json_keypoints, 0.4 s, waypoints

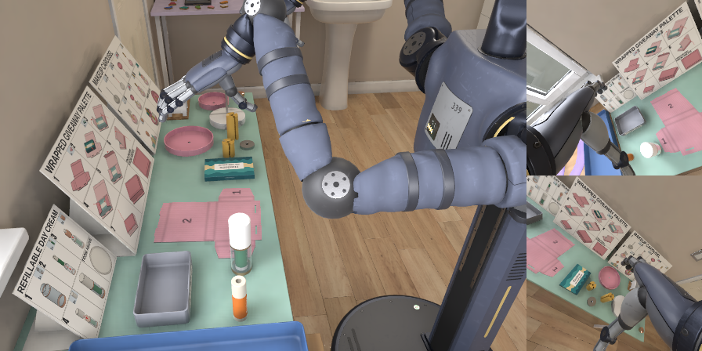R 410 -466 353, 0 0 -100, 100 0 0, 96, tips 15 -36 106, 21 130 107, 4 130 109, -13 129 105, -30 122 87. L 585 -30 385, 0 0 -100, -100 0 0, 96, tips 15 36 106, 21 -130 107, 4 -130 108, -13 -131 105, -31 -125 84. Base. Camera 560 717 778, -9 -81 -58, -99 11 0
{"right": {"points": [409.7, -465.9, 472.9, 351.6, -465.8, 352.9, 467.6, -465.8, 352.9], "thumb": [14.6, -36.0, 106.4], "index": [21.1, 129.6, 106.9], "middle": [3.8, 130.1, 108.5], "ring": [-12.7, 129.5, 105.2], "little": [-29.7, 122.0, 87.1]}, "left": {"points": [584.7, -30.3, 504.5, 526.6, -30.3, 384.6, 642.6, -30.2, 384.5], "thumb": [14.9, 36.5, 106.4], "index": [21.0, -129.9, 107.2], "middle": [3.9, -130.3, 108.3], "ring": [-12.7, -130.7, 104.6], "little": [-30.8, -124.9, 83.6]}, "base": [0.0, 0.0, 0.000]}

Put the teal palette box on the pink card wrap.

{"right": {"points": [422.2, -459.2, 445.2, 365.0, -467.8, 325.1, 479.6, -450.4, 325.2], "thumb": [14.8, -24.1, 116.2], "index": [21.0, 116.4, 118.1], "middle": [3.8, 117.0, 119.6], "ring": [-12.7, 117.3, 116.0], "little": [-27.8, 110.3, 97.8]}, "left": {"points": [583.6, -43.5, 471.1, 525.5, -43.5, 351.2, 641.5, -43.4, 351.1], "thumb": [14.9, 35.9, 106.2], "index": [21.0, -129.9, 107.1], "middle": [3.9, -130.5, 108.2], "ring": [-12.6, -130.9, 103.9], "little": [-30.9, -125.4, 82.9]}, "base": [0.2, 0.0, 0.000]}
